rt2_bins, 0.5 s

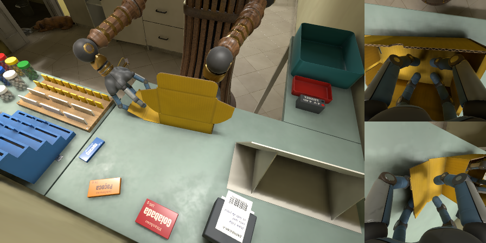R 581 -194 835, -3 60 -80, 68 60 42, 64, tips 0 -42 178, 42 0 179, 0 42 179, -43 0 179. L 573 58 825, 5 -19 -98, -74 65 -17, 40, tips 0 29 178, 31 0 178, 0 -30 178, -31 1 179. Base. Camera 1060 137 1463, -55 -16 -82, -28 96 1

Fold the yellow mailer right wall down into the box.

0 127 160 161 143 128 128 170 128 128 128 128 128 128 128 128 128 128 128 128 128 128 128 128 128 128 174 128 129 128 128 128 128 128 128 128 128 127 128 128 128 128
